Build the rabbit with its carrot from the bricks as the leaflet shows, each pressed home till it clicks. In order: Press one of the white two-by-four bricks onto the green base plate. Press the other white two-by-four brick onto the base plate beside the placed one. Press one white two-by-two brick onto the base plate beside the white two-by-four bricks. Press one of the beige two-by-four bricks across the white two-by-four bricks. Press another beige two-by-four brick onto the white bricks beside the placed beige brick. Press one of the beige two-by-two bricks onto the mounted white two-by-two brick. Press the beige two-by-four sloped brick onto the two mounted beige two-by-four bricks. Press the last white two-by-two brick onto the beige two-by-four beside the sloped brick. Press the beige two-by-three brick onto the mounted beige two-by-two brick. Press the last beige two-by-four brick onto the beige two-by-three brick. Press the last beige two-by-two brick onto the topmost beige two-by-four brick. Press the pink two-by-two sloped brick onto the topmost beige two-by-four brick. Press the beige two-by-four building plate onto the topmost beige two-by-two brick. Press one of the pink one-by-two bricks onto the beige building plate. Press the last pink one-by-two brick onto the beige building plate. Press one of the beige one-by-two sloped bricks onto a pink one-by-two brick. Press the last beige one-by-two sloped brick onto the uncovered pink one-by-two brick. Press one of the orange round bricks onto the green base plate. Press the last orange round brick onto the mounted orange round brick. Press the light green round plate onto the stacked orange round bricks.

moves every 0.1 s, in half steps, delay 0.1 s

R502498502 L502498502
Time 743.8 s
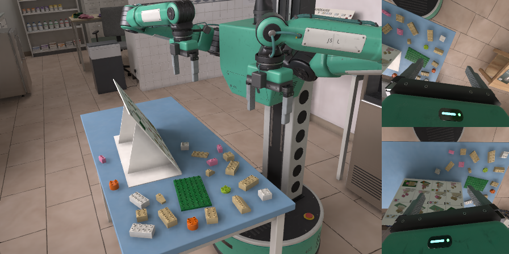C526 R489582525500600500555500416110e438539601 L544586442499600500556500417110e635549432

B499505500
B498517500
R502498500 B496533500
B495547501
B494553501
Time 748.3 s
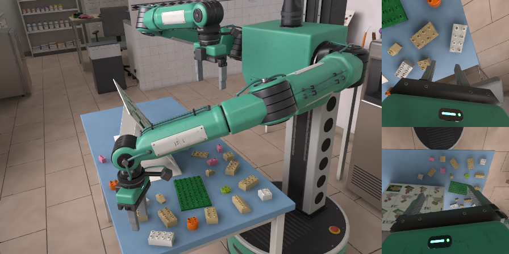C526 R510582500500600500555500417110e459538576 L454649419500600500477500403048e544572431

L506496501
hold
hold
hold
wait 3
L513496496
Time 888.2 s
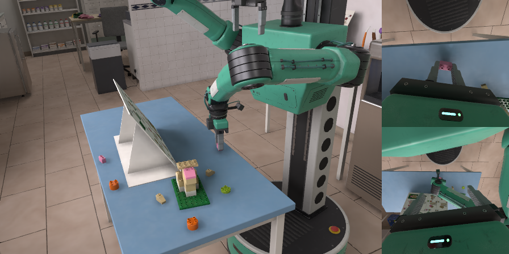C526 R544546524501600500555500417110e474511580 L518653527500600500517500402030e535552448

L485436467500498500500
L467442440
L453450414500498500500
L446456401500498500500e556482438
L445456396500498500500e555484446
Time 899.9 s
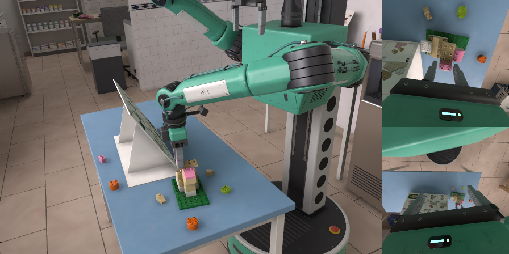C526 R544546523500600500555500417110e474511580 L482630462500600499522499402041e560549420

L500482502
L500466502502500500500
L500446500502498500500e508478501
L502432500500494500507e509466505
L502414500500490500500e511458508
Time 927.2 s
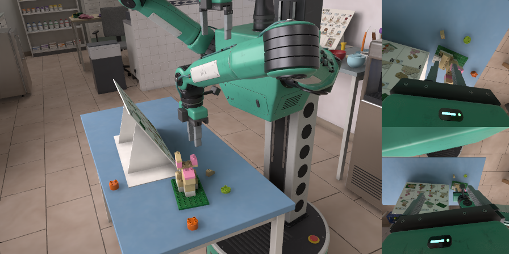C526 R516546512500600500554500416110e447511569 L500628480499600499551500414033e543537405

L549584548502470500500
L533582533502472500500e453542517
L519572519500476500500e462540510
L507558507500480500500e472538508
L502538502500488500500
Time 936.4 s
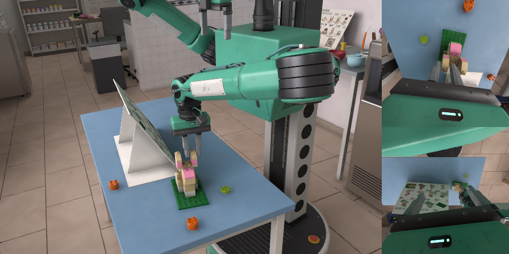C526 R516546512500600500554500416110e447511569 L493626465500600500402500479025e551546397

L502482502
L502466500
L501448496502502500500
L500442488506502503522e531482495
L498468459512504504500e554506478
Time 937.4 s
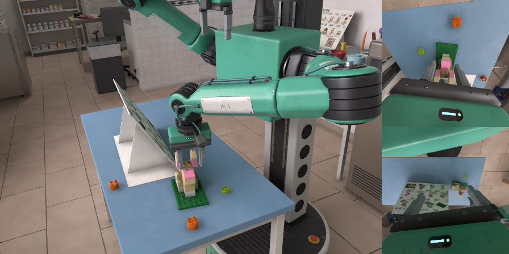C526 R516546512500600500554500416110e447511569 L491629441498598518401500487047e572557388

L495566412516508502500e536548487
L496558422516508502500e526542492
L498552445514506502500
L499546467510506502500
L500532488506504501500
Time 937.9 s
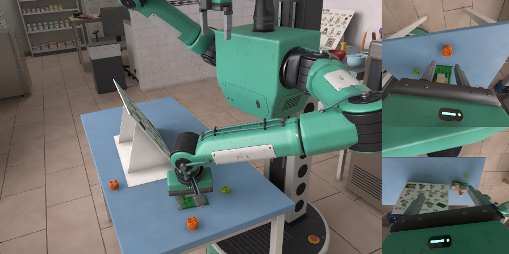C526 R516546512500600500554500416110e447512569 L490645423498595531400500493047e579568386

L500518498
L500506502
hold
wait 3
L499498504
hold
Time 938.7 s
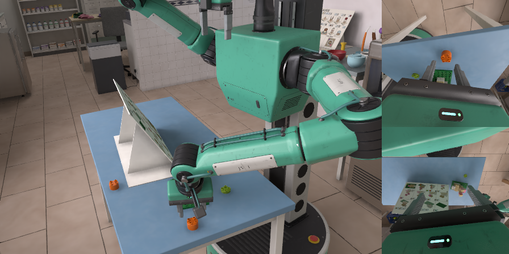C526 R516546512500600500554500416110e447511569 L490647423498595532400500494047e578570386

hold
hold
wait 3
L499510504
L499524504
L501532504
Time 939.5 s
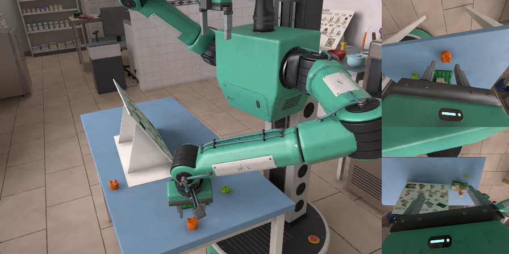C526 R516546512500600500554500416110e447511569 L490651423498595532400500494047e578571386

L502532502
L502526502
L502518502e492504501
L500508502
L500502502
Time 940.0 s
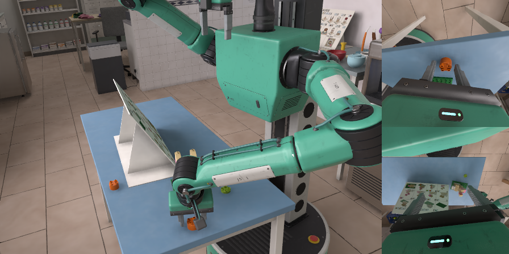C526 R516546512500600500554500416110e447511569 L490657423498595532400500494047e576573386

hold
hold
L500496502500500500460
L500496502500500500460
L500498502500500500461
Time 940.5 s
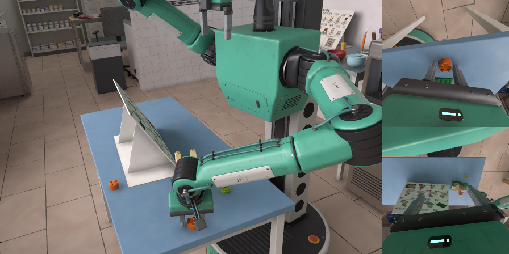C526 R516546512500600500554500416110e447511569 L490657423498595533400500494031e576574386

hold
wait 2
L500484502
L498466502
L498448502
L499440508500502500500
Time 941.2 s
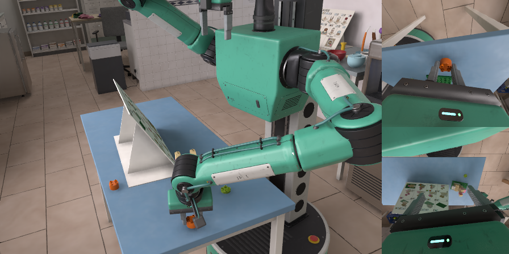C526 R516546512500600500554500416110e447511569 L489651423498595532400500494030e577572386

L491448533500506500500e483476504
L478464561500510500500e458478508
L469480580500510500500
L469494586500510500500
L476510567500508500500
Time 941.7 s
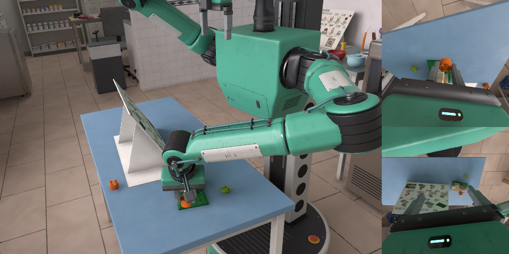C526 R516546512500600500554500416110e447512569 L484643438500595532400500502030e567568388

L485522542500506500500
L495522519
L499516508
hold
hold
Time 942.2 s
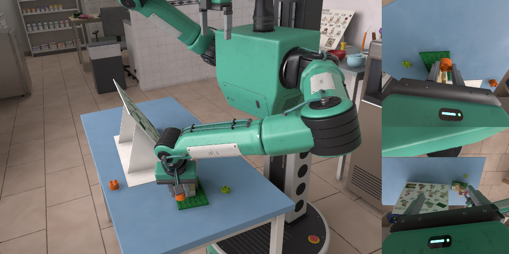C526 R516546512500600500554500416110e447512569 L482648444501595533400500504030e562570389

hold
hold
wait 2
L505510505e496498501
L507522509
L505526509
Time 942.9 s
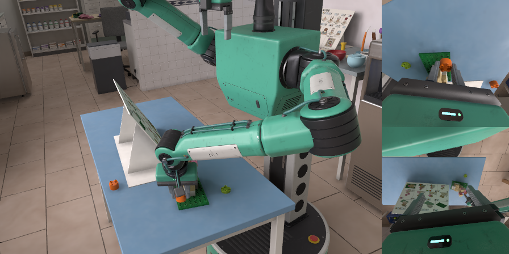C526 R516546512500600500554500416110e447511569 L482650444501595532400500504030e562570389

L503526509
L500518510
L500510512
L501504508
hold
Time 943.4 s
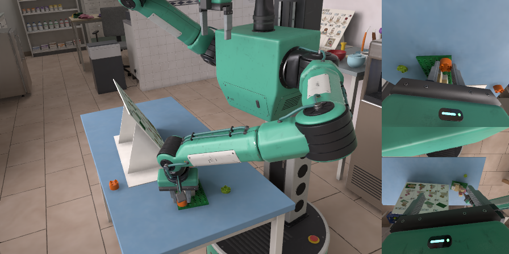C526 R516546512500600500554500416110e447511569 L482654446501595532400500504030e560573390

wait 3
L501500504
L499500504
L499504504
L500510502498500502500
L502514502
L502514502
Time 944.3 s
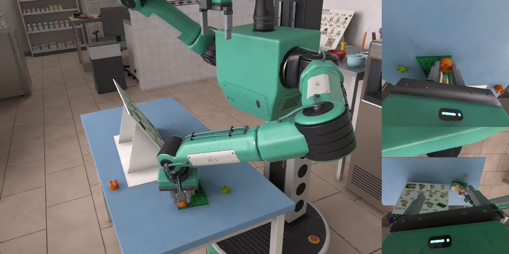C526 R516546512500600500554500416110e447511569 L482655446501595532400499504030e560573390

hold
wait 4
L502504502
L502500502498500500511
L502498502
hold
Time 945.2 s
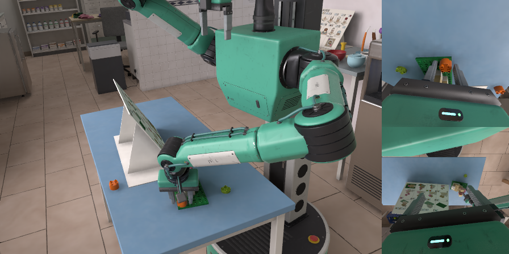C526 R516546512500600500554500416110e447512569 L482655446501595531400500504041e560573390

hold
L500494500
L499484496
L497468491502500500500
L494452489e509478497
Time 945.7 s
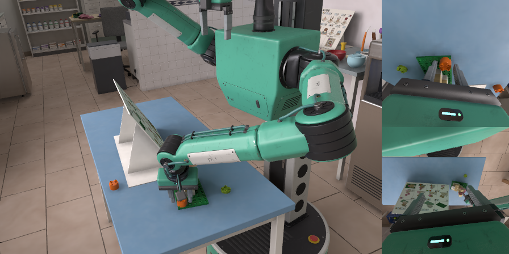C526 R516546512500600500554500416110e447511569 L482652445501595532400499504041e561572390

L487444490500502500507e498476502
L458456510500504500500e464482513
L428476533500506500500e423496529
L403490552500506500500e394502544
L394496561500506500500e386510555
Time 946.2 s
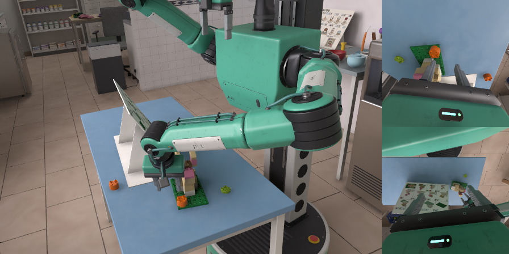C526 R516546512500600500554500416110e447511569 L468643450502595532400500508048e548568395

L391496564500506500500e389510564
L393496563500506500500e394514571
L394496561500506502500e395520579
L392496560500506502500e402520586
L400498558500506502500e412520588
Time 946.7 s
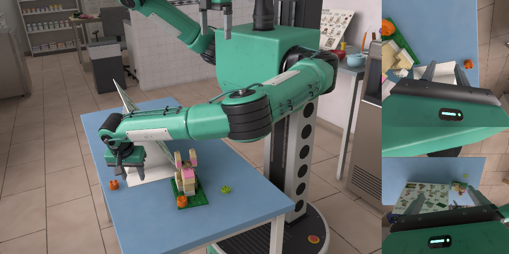C526 R516546512500600500554500416110e447511569 L439642466505595532401500514048e521571414

L414500549500506502500e422518587
L436510537
L458520524500502502500
L480522511500502502500
L495516503
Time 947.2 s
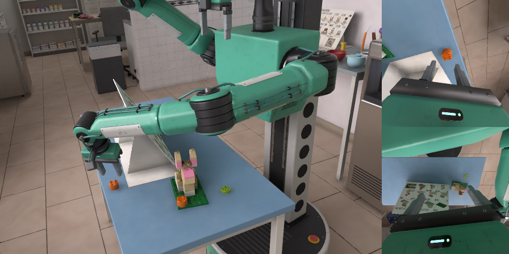C526 R516546512500600500554500416110e447511569 L423646475506594532402500518048e507577430

L502508498
L502502498
hold
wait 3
L502498498
L505498497
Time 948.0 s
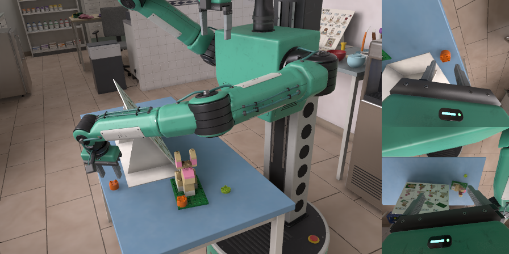C526 R516546512500600500554500416110e447511569 L423647474505595532402500518048e508577430

hold
hold
hold
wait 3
L503512505
L503524507
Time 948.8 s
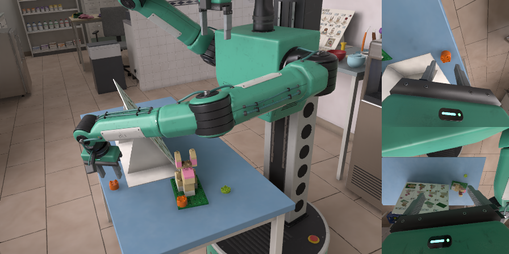C526 R516546512500600500554500416110e447511569 L423648474505595532402499518048e508578430

L503534505
L504532503
L504528501
L502518500
L502508500
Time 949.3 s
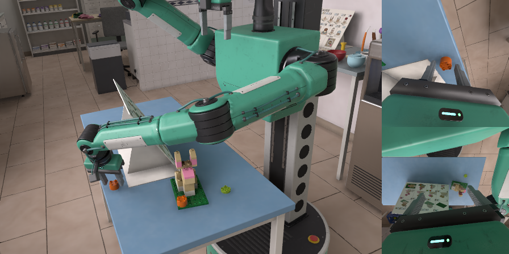C526 R516546512500600500554500416110e447511569 L424656475505595532402500518048e507583431

hold
hold
L502498500500500500460
L502498500500500500460
L502498502500500500460
L502498502500500500469
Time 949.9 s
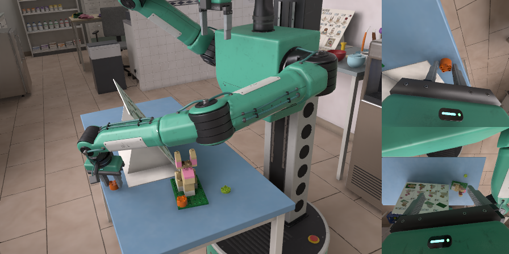C526 R516546512500600500554500416110e447511569 L424656475506595532402500518031e507583431

L502498500
hold
hold
L502482500e495490503
L502466500e496478501
L502446500e501470496
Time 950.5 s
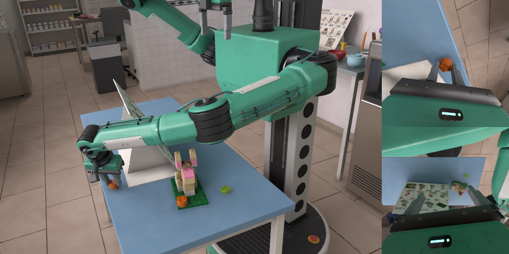C526 R516546512500600500554500416110e447511569 L424652475506595532402500518030e507580431

L511438496500502500500e504468488
L538446479500504500500e524468461
L568460464500506500500e551472433
L592474451e572478416
L608484444500506498500e580482415
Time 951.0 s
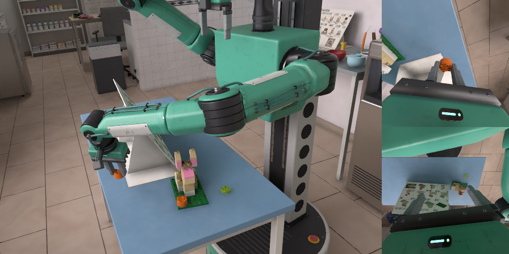C526 R516546512500600500554500416110e447511569 L436642468506595532402499521030e518572417

L614490441500506498500e587486418
L614488443500506498500e592486425
L614490443500506498500e600488430
L612488442500506498500e598488440
L603490447500506498500e595490450
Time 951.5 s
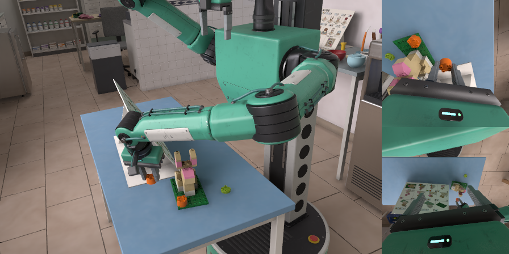C526 R516546512500600500554500416110e447511569 L465639453508595531403499526030e543567397

L592494453500506498500e581498462
L568506466500506498500e565504472
L546520477500504500500e537510485
L524522489
L509516497500502500500
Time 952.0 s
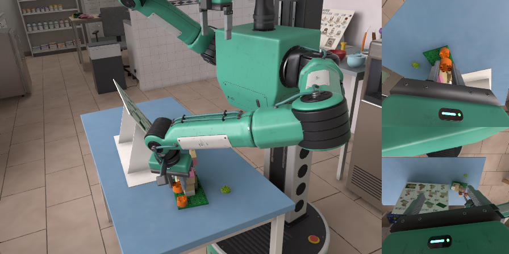C526 R516547512500600500554500416110e447511569 L481642444509595531404499530030e559568391

hold
hold
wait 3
L499498504
hold
hold
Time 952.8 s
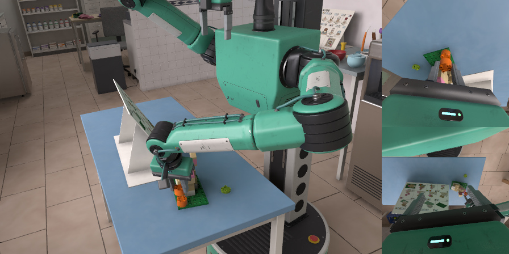C526 R516546512500600500554500416110e447511569 L481643444509595531405500530030e558568391

hold
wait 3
L503510505500498500500
L507522505
L507526505
L503522505
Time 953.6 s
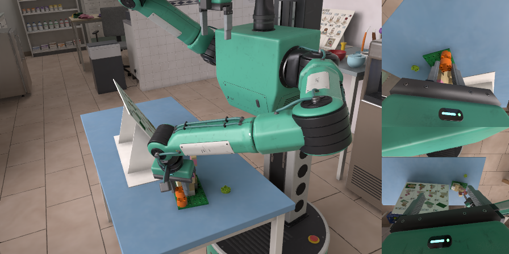C526 R516546512500600500554500416110e447511569 L482647445509594531404500529030e558570390

L501518508
L502512512
L502504510
hold
hold
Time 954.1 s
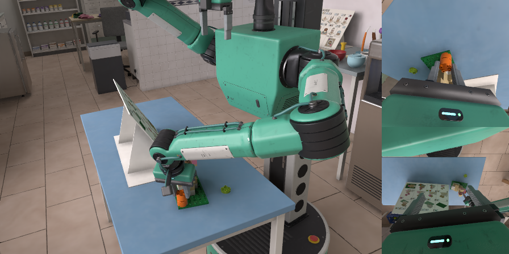C526 R516546512500600500554500416110e447511569 L482649446509595531404500529030e558572391

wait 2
L502500502500498500500
L501500504
L501506504
L500510502498500502500
L500514502
L500514502
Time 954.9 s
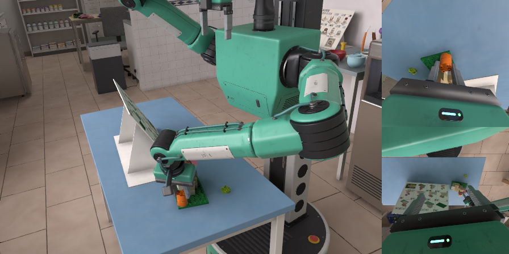C526 R516546512500600500554500416110e447511569 L482650447509595531404499529030e558572391

hold
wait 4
L502506502
L502500502498498500510
hold
L500498502
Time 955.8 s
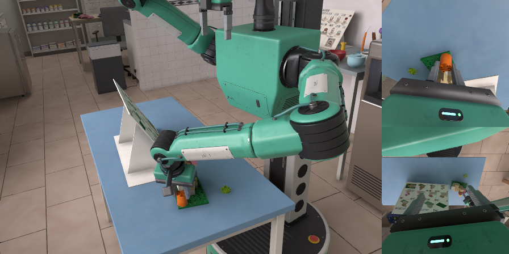C526 R516547512500600500554500416110e447511569 L482651447509595530404500528040e558573391

hold
L500494502
L500484498502502500500e498490502
L499470492
L498456486500504502500
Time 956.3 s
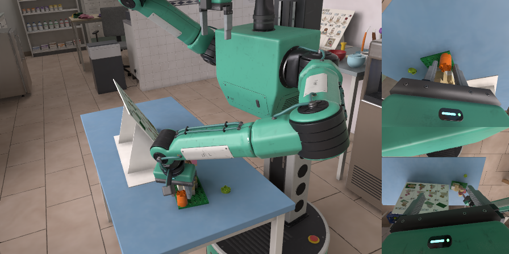C526 R516547512500600500554500416110e447512569 L482649446509595531404499529040e558570391

L505446483498506502507
L533452481496514501500
L566464480494520501500e553476486
L594476478494524501500e573480483
L605482486493524503500
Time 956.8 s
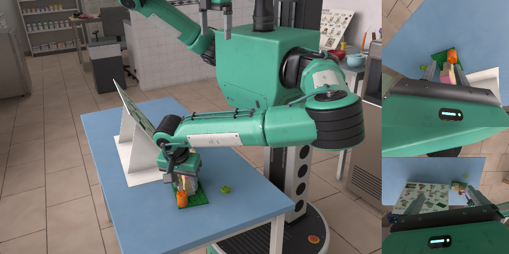C526 R516546512500600500554500416110e447511569 L491638441511596527408499540047e570564388

L601490517493524503500
L585494553493526503500
L564500585494526501500e492492501
L548506596494524501500e456492507
L533524586493524503500e444502508
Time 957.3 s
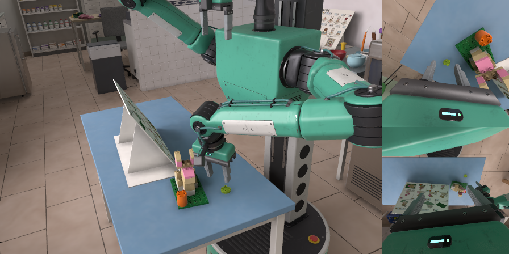C526 R516546512500600500554500416110e447511569 L515637454513598517421500561047e576563387

L525542564495524503500
L515552537497520504500
L506550513497516504500
L502534502
L502520500500504500500
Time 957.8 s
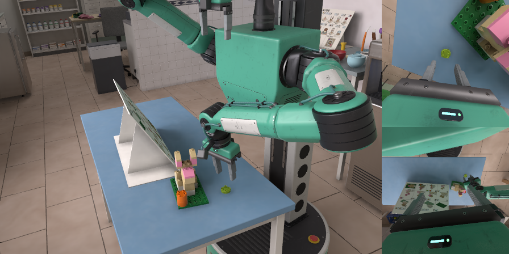C526 R516546512500600500554500416110e447511569 L518648463513599512432500573047e567569388

L502508500500502500500
L500502502
L500498502
hold
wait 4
L502512500
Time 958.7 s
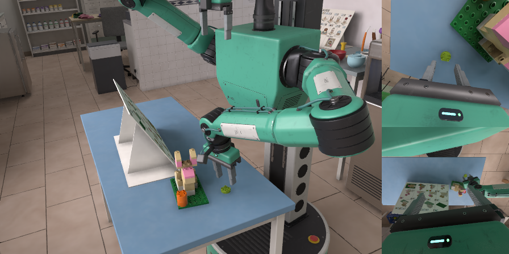C526 R516546512500600500554500416110e447511569 L518650463513599512433500574047e567569388

L502524500
L502532500
L500532502
L500528502e490510502
L500518500
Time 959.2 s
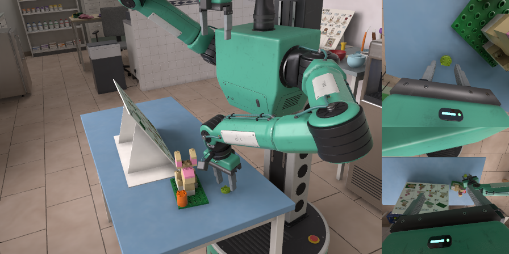C526 R516546512500600500554500416110e447511569 L518657463513598512433500574047e566573388

L500508502
L502502502
hold
L502498502500500500460
L502498502500500500460
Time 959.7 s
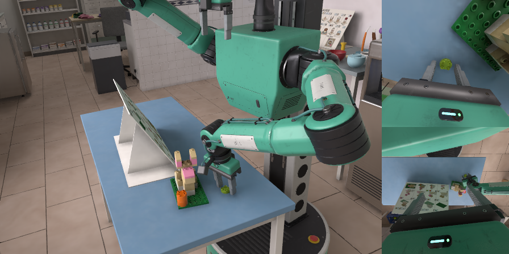C526 R516546512500600500554500416110e447511569 L518659462513599512433500574035e566574388

L500498502500500500465
hold
hold
hold
L502484502
L500470502
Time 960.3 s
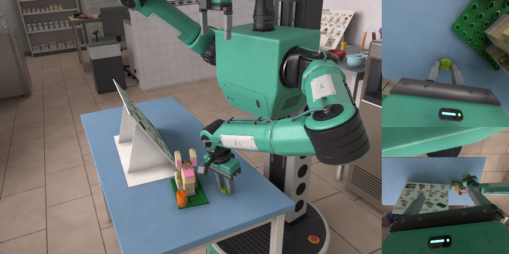C526 R516546512500600500554500416110e447511569 L518659462513598512433500574030e566573388

L498454502500496500500
L500440502500488500500
L500424502500474500500
L496414501500460500500e527456498
L481408493498454500500e522450499
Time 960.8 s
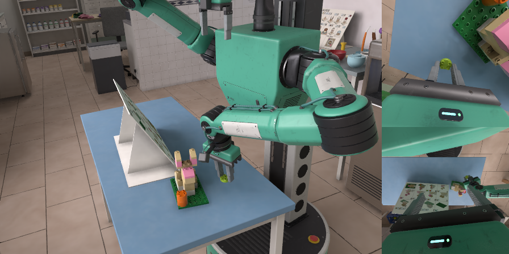C526 R516546512500600500554500416110e447511569 L518643462511599514423499564030e571565387

L464410484498452498500e516454500
L436432470500452498500e502470502
L413462458500452500500e483484505
L404496453500452500500e469498507
L404518451498452502500e465508507
